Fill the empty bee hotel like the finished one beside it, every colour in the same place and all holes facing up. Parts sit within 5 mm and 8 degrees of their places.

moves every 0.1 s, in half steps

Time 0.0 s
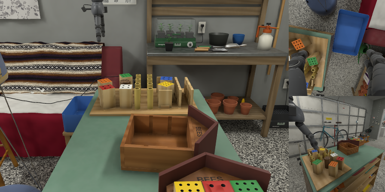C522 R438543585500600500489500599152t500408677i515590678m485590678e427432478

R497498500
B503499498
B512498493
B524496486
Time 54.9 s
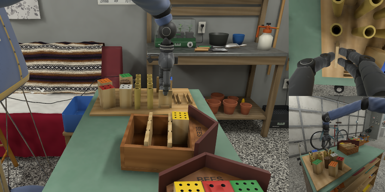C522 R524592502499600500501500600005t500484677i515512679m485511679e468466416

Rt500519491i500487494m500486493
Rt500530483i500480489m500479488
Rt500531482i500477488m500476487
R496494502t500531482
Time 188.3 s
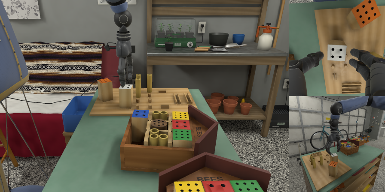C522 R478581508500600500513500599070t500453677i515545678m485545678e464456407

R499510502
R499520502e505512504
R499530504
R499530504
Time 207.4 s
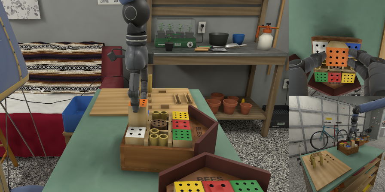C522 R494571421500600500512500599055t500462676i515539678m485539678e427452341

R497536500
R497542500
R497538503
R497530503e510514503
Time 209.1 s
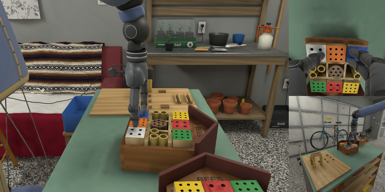C522 R494582421500600500512500599065t500456677i515543678m485543678e430458341

R497492503t500499500
R497482503
R497470510
R495458527
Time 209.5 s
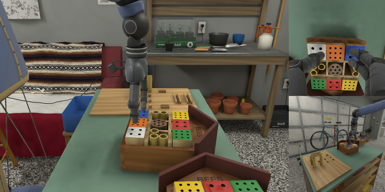C522 R494578422500600500512500599065t500455677i515543678m485543678e430456341

R496460554
R497474584e537480555
R498488602499500502500e549484570
R495496608e552492575
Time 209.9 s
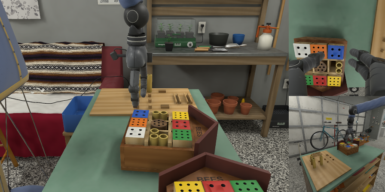C522 R494574440499600499512501599065t500455677i515543678m485543678e437451352

R494498607e549498572
R495496605e546498573
R495496605e545500574
R495496608e542502577
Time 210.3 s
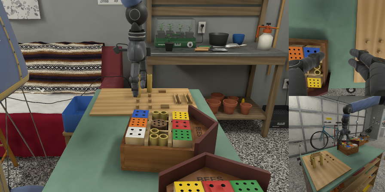C522 R493573463499600499512501599066t500455677i515543678m485543678e447450370

R495498608e540502580
R495498608e538504582
R494498607e536506582
R494498607e532508584
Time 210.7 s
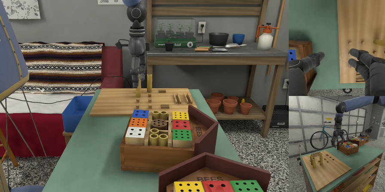C522 R493573484499600499512501599066t500455677i515543678m485543678e455449389

R495498605e529508587
R497496607e526508590
R495498608e524510590
R494498607e521512590
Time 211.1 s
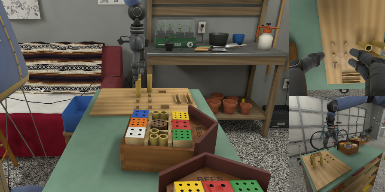C522 R492574507499600499512501599066t500455677i515543678m485543678e461450409

R494498607e517512592
R495502605e514514595
R497512594e512520586
R498522577
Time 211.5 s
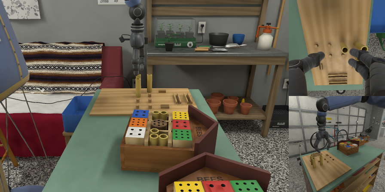C522 R492576531499600499512501599066t500455677i515543678m485544678e464452430

R496528551
R497524526
R498516509
hold
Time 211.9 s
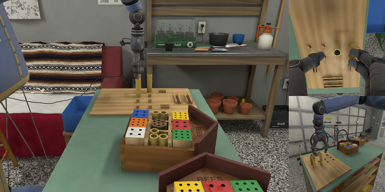C522 R492580536499600500512501599066t500455677i515543678m485544678e466456436

hold
hold
Rt500508500i500491500m500491500
Rt500512500i500488500m500488500
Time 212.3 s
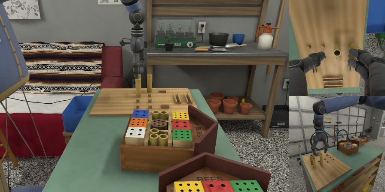C522 R492580536499600500512500599057t500459677i515539678m485539678e466457436

Rt500512500i500488500m500488500
Rt500503499i500497499m500497499
Rt500513496i500489497m500489497
Rt500502500i500498500m500498500
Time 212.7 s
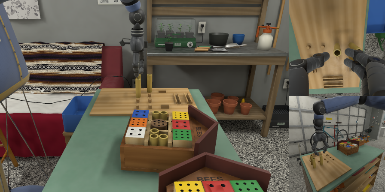C522 R492580536499600500512500599033t500472675i515528677m485528677e466457436

Rt500512497i500490498m500490498
Rt500499502i500500501m500500501
Rt500507499i500494499m500494499
Rt500496502i500502501m500502501
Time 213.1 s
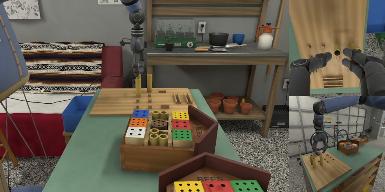C522 R492580536499600500512500599027t500476675i515525677m485525677e466457436

R499502502i500502501m500502501
R497510500
R496520502500498500500
R497530503
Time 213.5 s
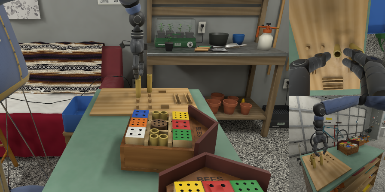C522 R491584536499600500511500599031t500473676i515526678m485526678e466458436

R499532502
R497526500t500499500
R497514500
R497504503
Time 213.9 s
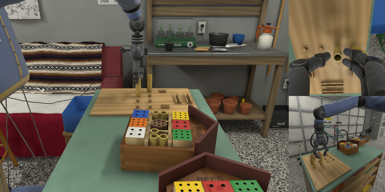C522 R491589535499600500511500599032t500472676i515526678m485526678e468462436

hold
hold
R499498502
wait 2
R497498500
Re500498503
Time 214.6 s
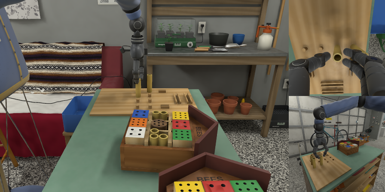C522 R491589536499600500511500599032t500472676i515526678m485526678e468462436

hold
R499498502
hold
Rt500504500i500496500m500496500
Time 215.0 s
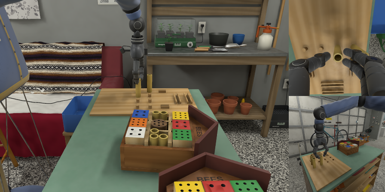C522 R492589535499600500511500599032t500472676i515526678m485526678e468462437

Rt500510500m500495500
R497498503t500504500i500496500
Rt500504500i500496500m500495500
Rt500503500i500496500m500495500
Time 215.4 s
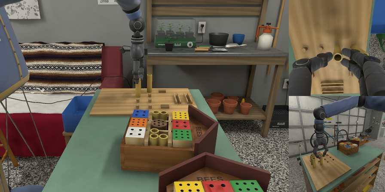C522 R491589535499600500511500599020t500478676i515521678m485521678e468462437

Ri500496500
Rt500509496i500494497m500493497
Rt500518492i500487495m500486494
R499496502t500521490i500486494m500483493
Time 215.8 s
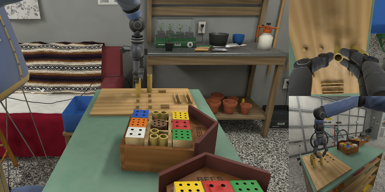C522 R491589535499600500511500599014t500482675i515517677m485519678e468462437

R499488502t500516493i500490496m500486494
R497474500t500517493i500489496m500484494
R496452502
R497432500t500518493
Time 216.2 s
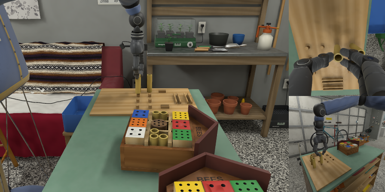C522 R492584535499600500511500599014t500482675i515517676m485519678e467459436

R499414492e480450486
R502402478e475442477
R506406458t500517493e475446455
R509422437t500519492i500488496m500482494e478458440
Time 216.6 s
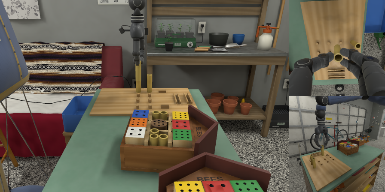C522 R492565530500600500511500599014t500482676i515517677m485519678e461446429

R514444415t500520490i500486495m500481492e480470424
R516468404t500522489i500485494m500479491e484484416
R517486399t500519491i500487495m500481492e485494412
R517494399t500513494i500491497m500485494e485500412
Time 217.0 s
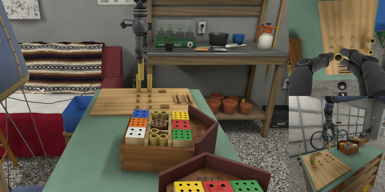C522 R496557507499600501511499599013t500482675i515517677m485519678e457441411

R518498398500500500500e484502413
R518498398e481502414
R516498396t500515494e478504417
R516498396e476506420
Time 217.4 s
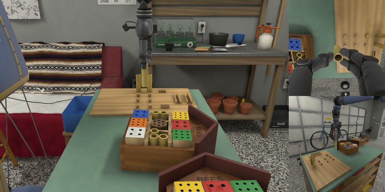C522 R501557484500600501511499599014t500482675i515517677m485519678e452441391

R516498396t500516493i500490496m500484494e473508423
R516496396e472508424
R515496398i500490497e469508427
R515498398500502500500e470508430
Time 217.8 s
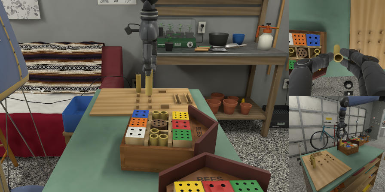C522 R504557461499600502511499599014t500482675i515517677m485519678e445442374

R518498398e467508433
R519496396e467510436
R516496396e469512443
R515496398e467510443
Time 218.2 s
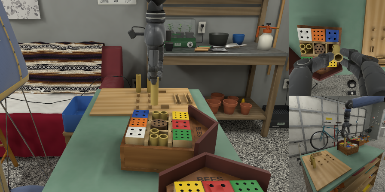C522 R509557437499600502512498599014t500482675i515517677m485519678e437444359

R515498398t500515494i500491497m500485494e468512447
R517498399500500500500e469514450
R516498404e472514456
R514498412e477514462
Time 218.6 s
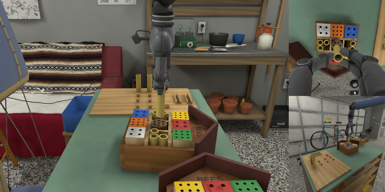C522 R512557415499600503512497599014t500482675i515517677m485519678e430446348

R511502428e483514470
R508508447t500518492i500489495m500483493e491512482
R505514473t500517493i500489496e499512492
R501514493t500514494i500492497m500485494
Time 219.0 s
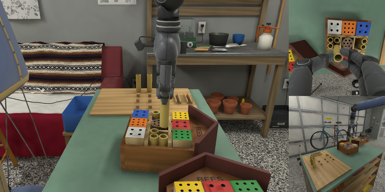C522 R514560405499600503512498599014t500482675i515517677m485519678e426448343

R497508500i500492497
Rt500515494
R497498503
hold
hold
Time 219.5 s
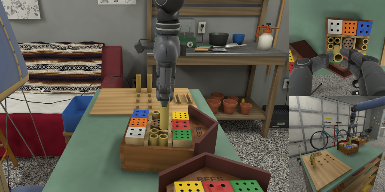C522 R514561405499600502512498599014t500482675i515517677m485519678e427449343

hold
hold
R497496503
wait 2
R497504503
R497512503
R499514502
